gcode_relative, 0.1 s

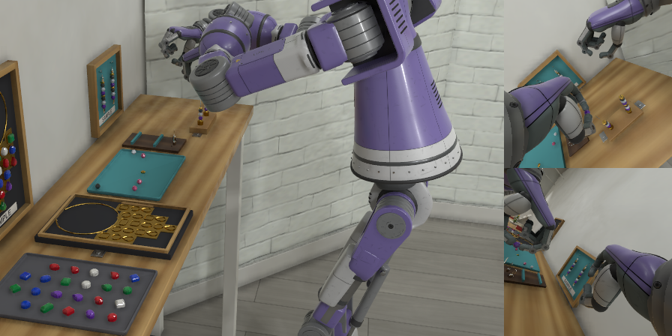R 614 -135 155, 26 62 -74, 30 68 67, 8, tips 17 31 106, 18 64 108, 6 43 74, -10 40 66. L 477 -53 131, 0 0 -100, -100 -3 0, 1, tips 18 -35 106, 18 -58 107, 6 -44 68, -10 -42 61. Base. Camera -265 1495 729, 32 -84 -44, -93 -37 4

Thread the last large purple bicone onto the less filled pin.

T1 G91 G1 X0.0 Y0.0 Z0.0 A0.0 B0.0 C0.0 S8.0
T2 G91 G1 X-0.3 Y-1.0 Z-3.3 A0.0 B0.0 C0.0 S0.0
